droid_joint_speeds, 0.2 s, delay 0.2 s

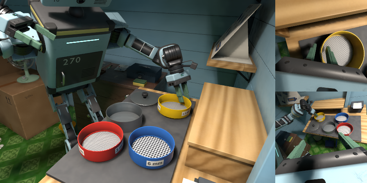R joints 67 84 7 143 -65 64 15, 347 -221 312, 51 67 -55, 78 -63 -4, 110. L joints 86 36 -48 97 -134 92 41, 635 239 52, 47 -1 -88, -2 -100 -1, 32. Torso joints 384. Camera 1018 -389 437, -67 59 -45, 66 75 3

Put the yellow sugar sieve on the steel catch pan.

[0.01, 0.01, -0.01, 0.00, 0.00, -0.01, 0.00, 0.00, 0.01, 0.00, 0.00, 0.00, 0.00, 0.00, 0.00, 1.00, 0.000]
